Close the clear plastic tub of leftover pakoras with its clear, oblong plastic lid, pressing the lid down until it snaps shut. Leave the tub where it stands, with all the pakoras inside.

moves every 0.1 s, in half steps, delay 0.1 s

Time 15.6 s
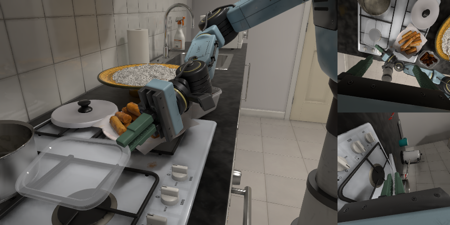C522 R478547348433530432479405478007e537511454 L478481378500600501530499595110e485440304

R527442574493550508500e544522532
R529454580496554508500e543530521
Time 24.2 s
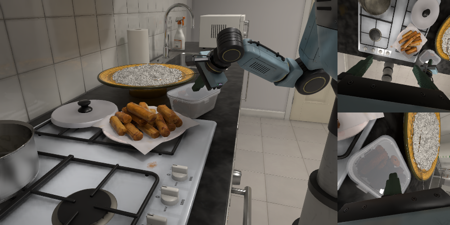C522 R518561456465573558466432565000e604547444 L479481377500600501530499595110e485440304

R496504505499500498505
hold
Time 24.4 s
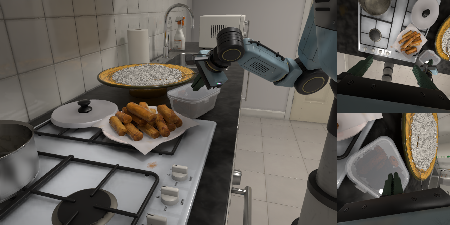C522 R518559456465573559466431564003e604547445 L478482378500600501530499595110e485440304

hold
hold
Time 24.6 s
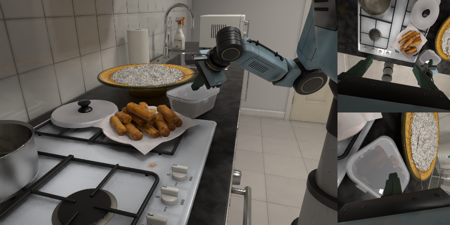C522 R518560456465573559466432564000e604547445 L478481378500600501530499595110e485440304

R500510500
R502508499
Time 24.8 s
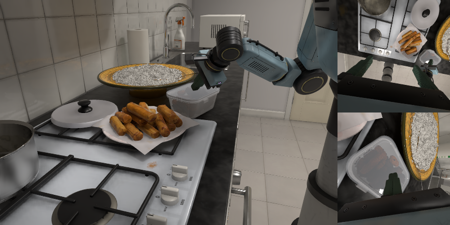C522 R518560456465573559465432565000e604547445 L478481378500600501530499595110e485440304

R502506499
R502504499
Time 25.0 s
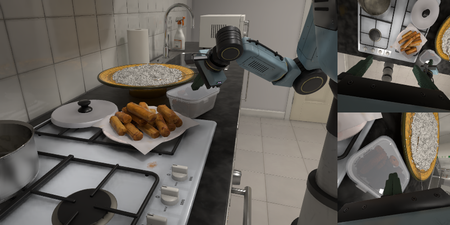C522 R518559456465573558465432565000e603547445 L478481378500600501530499595110e485440304

hold
R502502499
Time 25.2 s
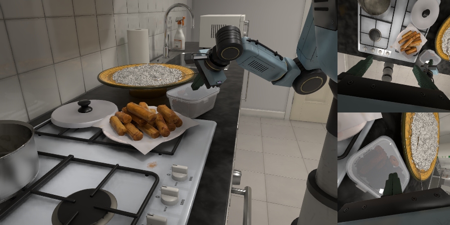C522 R518559456466574558465432565000e603547445 L478481378500600501530499595110e485440304

R502498499
R502488499500500500500
